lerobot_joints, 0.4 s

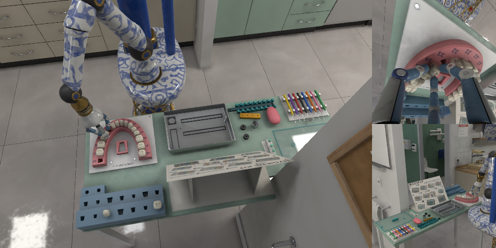R joints 69 20 26 121 9 42 -135, 365 -221 66, 16 19 -97, 7 98 21, 25, tips 0 -20 147, 18 11 147, -18 11 147. Torso joints 541. Base. Camera 936 14 1030, -48 11 -87, 21 98 0
{"j1.pos": 68.5, "j2.pos": 19.6, "j3.pos": 26.4, "j4.pos": 121.2, "j5.pos": 8.9, "j6.pos": 42.2, "j7.pos": -135.1, "grip.pos": 18, "thumb_x.pos": 0.0, "thumb_y.pos": -20.2, "thumb_z.pos": 146.8, "index_x.pos": 17.8, "index_y.pos": 10.5, "index_z.pos": 146.6, "middle_x.pos": -17.6, "middle_y.pos": 10.5, "middle_z.pos": 146.8, "t1.pos": 541.0, "forward.pos": 0.0, "left.pos": 0.0, "turn_left.pos": 0.0}

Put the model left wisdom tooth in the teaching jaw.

{"j1.pos": 68.6, "j2.pos": 16.7, "j3.pos": 27.0, "j4.pos": 119.4, "j5.pos": 9.7, "j6.pos": 46.7, "j7.pos": -134.5, "grip.pos": 18, "thumb_x.pos": 0.0, "thumb_y.pos": -20.4, "thumb_z.pos": 146.8, "index_x.pos": 17.2, "index_y.pos": 10.4, "index_z.pos": 146.4, "middle_x.pos": -17.8, "middle_y.pos": 10.8, "middle_z.pos": 146.8, "t1.pos": 541.1, "forward.pos": 0.2, "left.pos": 0.1, "turn_left.pos": 0.0}
